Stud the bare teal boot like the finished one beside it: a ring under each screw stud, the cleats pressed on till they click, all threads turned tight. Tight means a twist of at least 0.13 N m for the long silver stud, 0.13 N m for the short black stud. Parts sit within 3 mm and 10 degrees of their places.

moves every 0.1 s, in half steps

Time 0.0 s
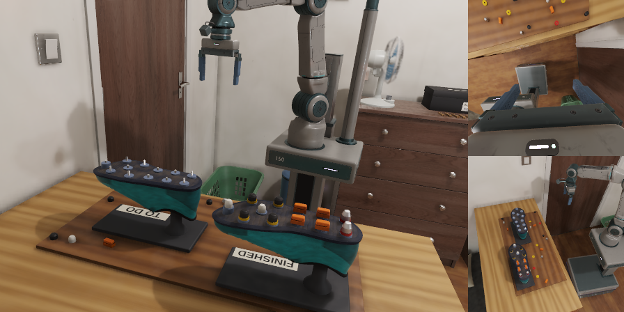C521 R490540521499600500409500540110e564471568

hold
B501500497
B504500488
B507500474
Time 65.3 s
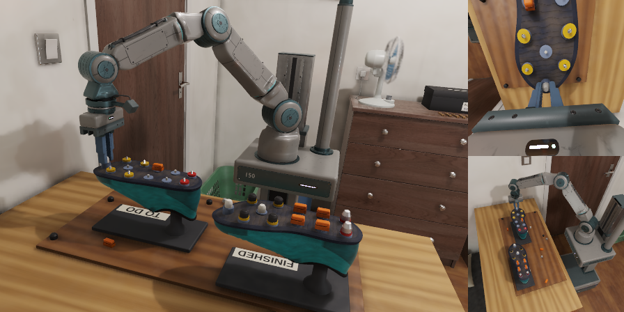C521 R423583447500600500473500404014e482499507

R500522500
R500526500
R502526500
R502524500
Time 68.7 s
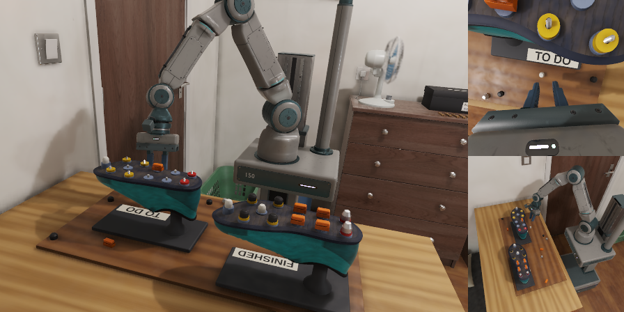C521 R451603466500596473400500502026e498484519

R517576476496532500500
R511560478498524502500
R504532487
R503510496500504500500
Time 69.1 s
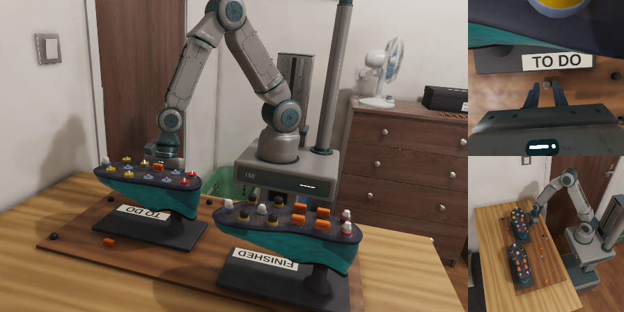C521 R454619461493596472403500524026e493489512

hold
hold
R500514498
R498528498
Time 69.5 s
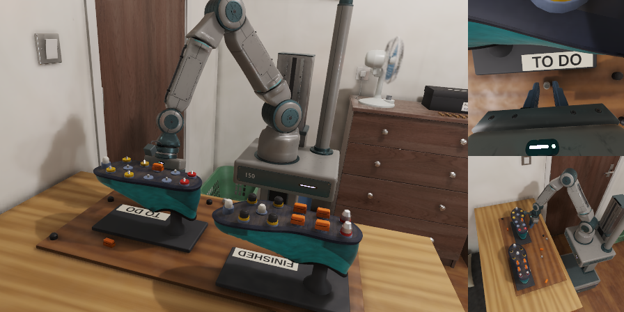C521 R455620461493596472403500525026e492489512

R498524500
R500510500
hold
hold
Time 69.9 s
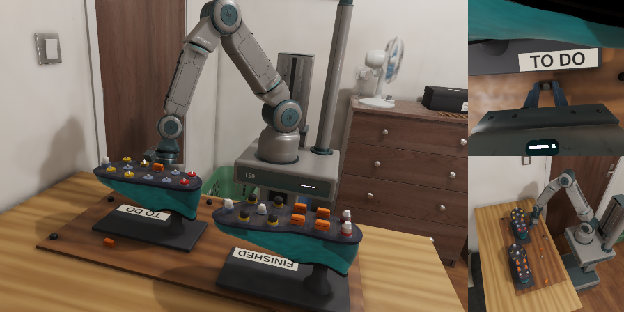C521 R454623461493596472403500525026e489491511

R500500500500500500474
hold
hold
hold
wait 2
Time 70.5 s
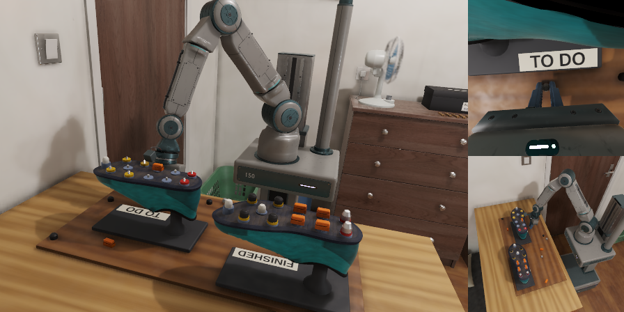C521 R454623461493596472403500525014e489491511

R501468506498500500500
R501434510
R500406514498500500500
R497392510498502500500
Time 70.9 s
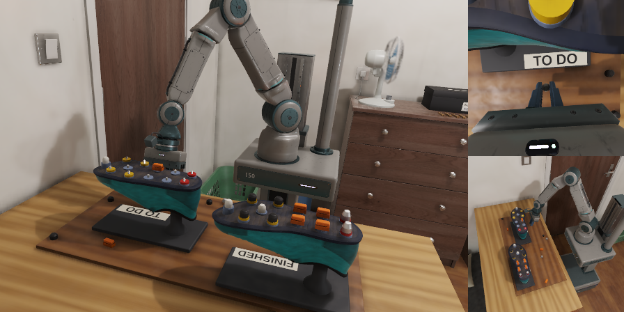C521 R454611463493595471403500525014e498484516

R495382507498502500500
R492380501
R487386490
R481396478
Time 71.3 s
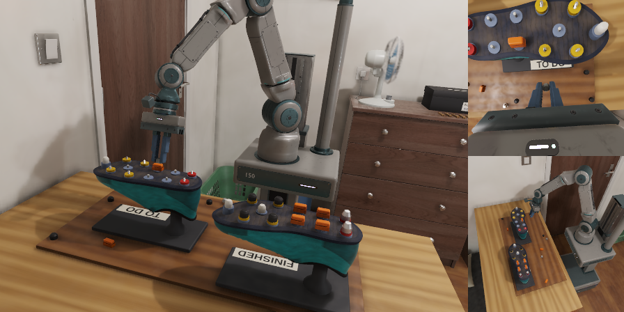C521 R452585463492595470403500525014e514476522

R473416463
R467438450
R460468437502500500500
R457490429502498500500
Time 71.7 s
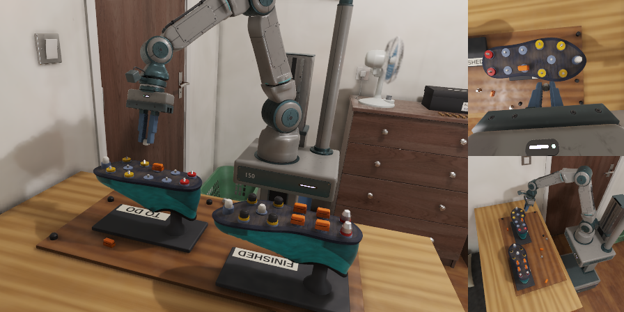C521 R446571453492595471403500525014e513477519

R459508429
R466516440500498500500
R482512466
R493502489500500502500
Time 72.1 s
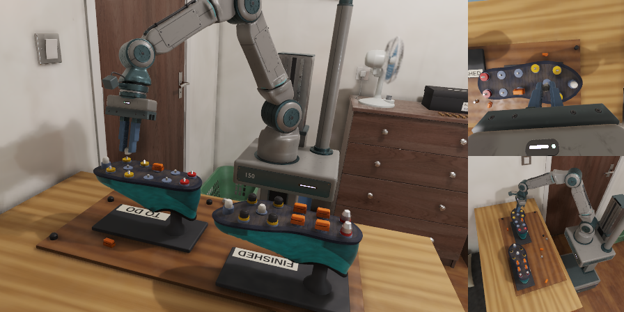C521 R439574440493596471403500524014e504482511

R500498500
hold
R500504500
R500518502
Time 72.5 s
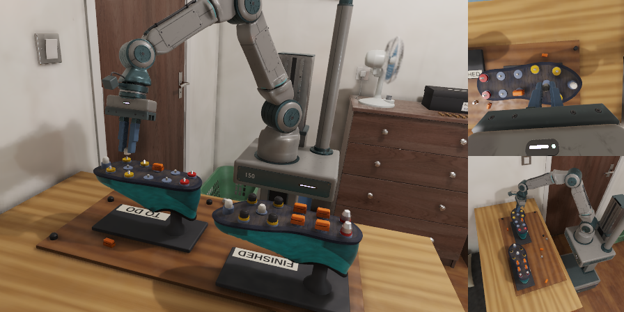C521 R439574440493596472403500524014e504482511

R500534502
R500536500
R500526500
R500518500
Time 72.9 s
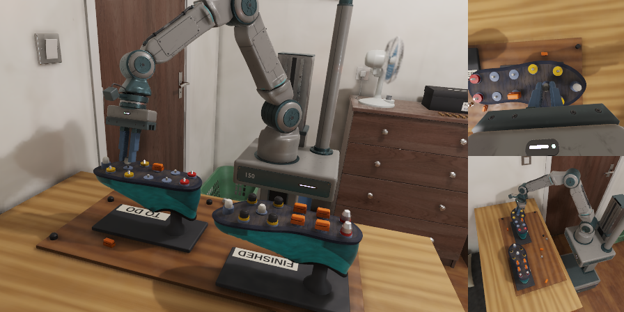C521 R439580440493596471403500524014e502484510

R500516500
R500514500
R500510500
hold
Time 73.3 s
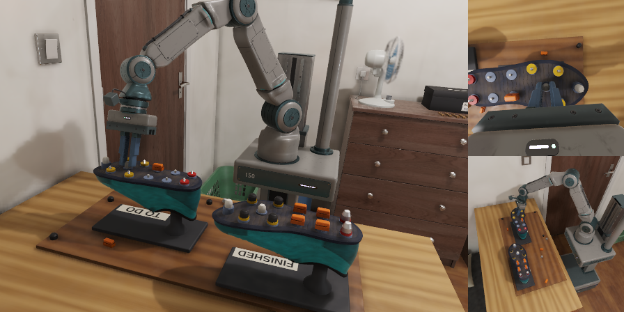C521 R439583440492595471403500524014e501484509

hold
R500510498
R500516498
R500522496
R500526496
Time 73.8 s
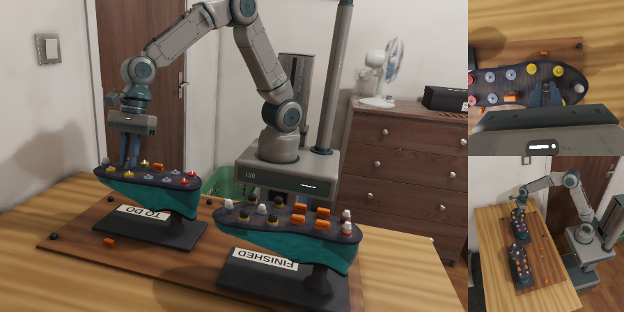C521 R439583440492595471403499524014e500485509

hold
hold
R500516498
R500510498
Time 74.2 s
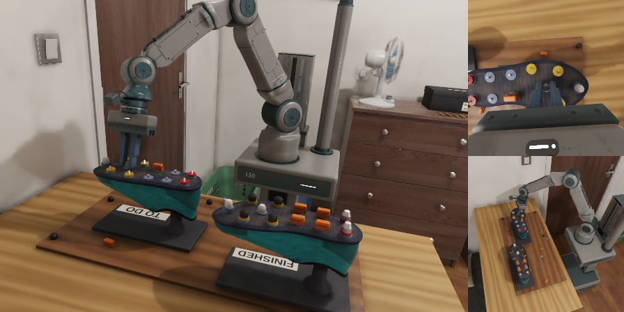C521 R439583440492595471403499524014e501485509

R500508498
hold
hold
R500504498
R500498500
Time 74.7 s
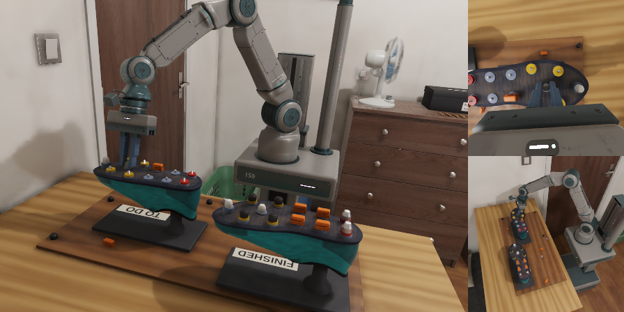C521 R439583440493596471403500524014e501485509

hold
hold
R502498500500500500510
R502498500500500498508
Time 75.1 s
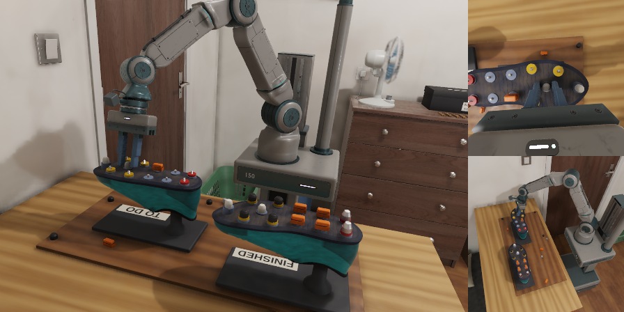C521 R439583440493596472403500524024e501484509

R500498500
R498500500500500500500
R500500500
hold
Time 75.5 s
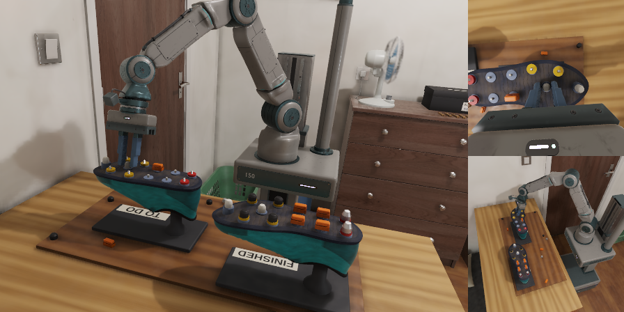C521 R439583440493596471403500524022e501485509

hold
hold
R502478502502502500500
R509456505502504500500
R526454513504506500500
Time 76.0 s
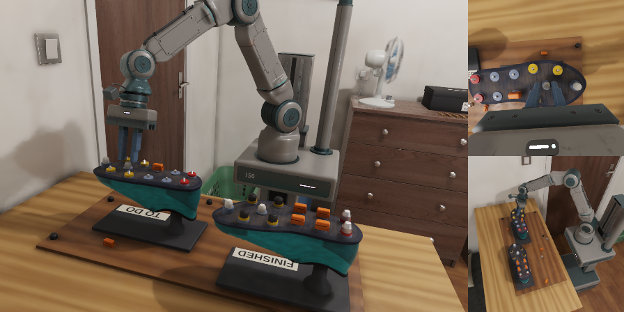C521 R439578441492596472403500526022e503483510

R545466521506506497500
R564478524508508497500
R576490529508508497500
R586504529508510497500
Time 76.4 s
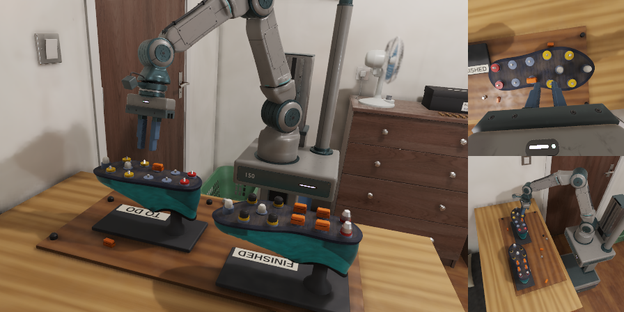C521 R452573446493597477405500531022e514477514

R592518529510512497500
R600534524510512497500
R603546519510514497500
R602558513509514495500
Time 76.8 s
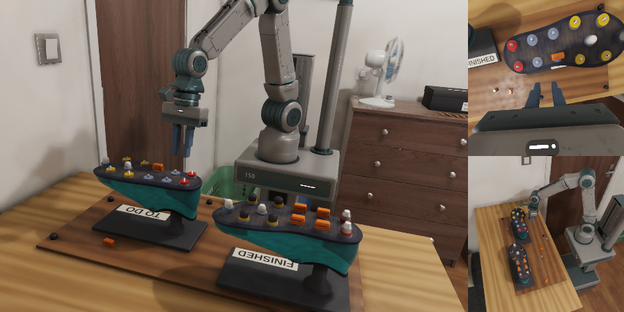C521 R470578451493598483408500539022e525473517

R600570508509514495500
R597578502509516495500
R595582498509516495500
R590584497509514495500
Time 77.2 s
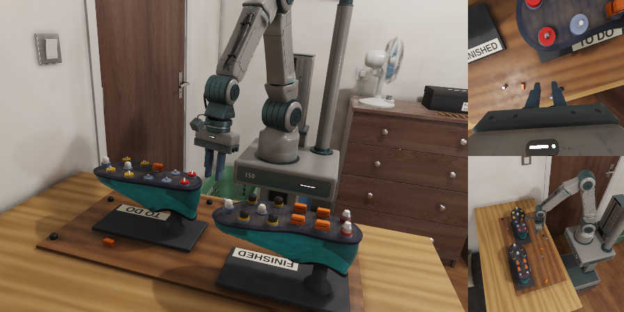C521 R495596452495600492413500550022e527474512

R584584495509514495500
R576578494507514495500
R568572494505512495500
R554558493503510496500
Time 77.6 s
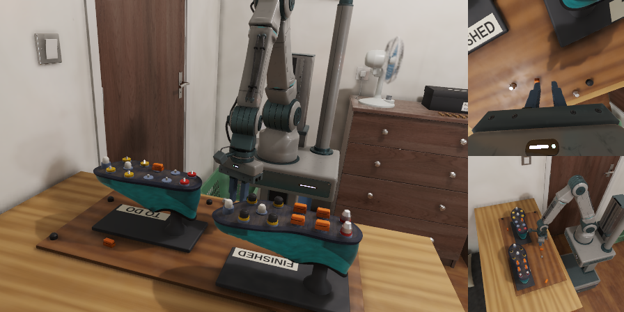C521 R512613451498600498419500558022e526479498

R540544495503506496500
R522524497502504498500
R506508499
hold
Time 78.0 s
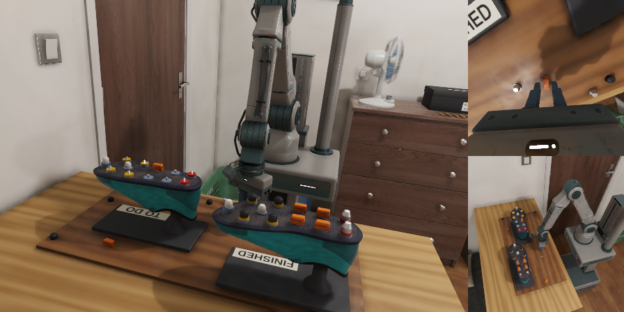C521 R517619451500600500421500561022e526482491

hold
hold
R500516500
R500530500
